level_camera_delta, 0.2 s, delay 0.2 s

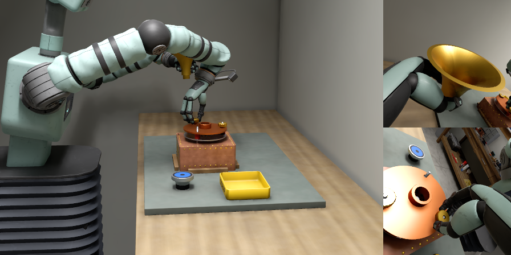R 7 380 1592, 0 100 1, -75 1 -66, 18, tips 14 24 104, 20 54 105, 5 56 104. L -22 285 1971, 9 31 -95, -100 0 -9, 28, tips 13 -19 104, 20 -59 105, 5 -60 105. Base. Camera 1363, 0 25 97, 100 1 0

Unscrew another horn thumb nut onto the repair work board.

R498499499499392499485t501519494i499491497m500495498 L499499500500500500486t501487497i499508498m500506498 B500500500
